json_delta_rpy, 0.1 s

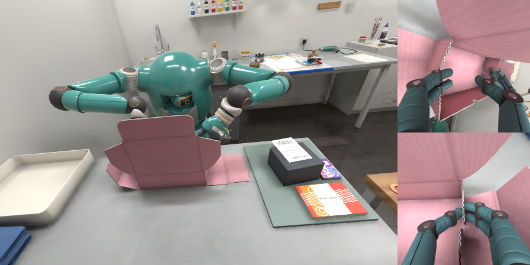R 581 -113 851, 69 2 -72, 1 -100 -3, 0, tips 0 -8 143, 12 8 144, -12 9 145. L 575 89 889, 18 -64 -74, 12 -74 66, 40, tips 0 29 145, 12 -28 147, -12 -28 147. Base. Camera 1044 119 1293, -83 -2 -56, 4 99 -9

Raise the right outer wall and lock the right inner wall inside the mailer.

{"right": {"grip": 0.04, "thumb": {"thumb_x": 0.0, "thumb_y": -1.4, "thumb_z": 0.2}, "index": {"index_x": 0.0, "index_y": 1.1, "index_z": -0.1}, "middle": {"middle_x": 0.0, "middle_y": 1.2, "middle_z": 0.1}}, "left": {"grip": 0.36}}
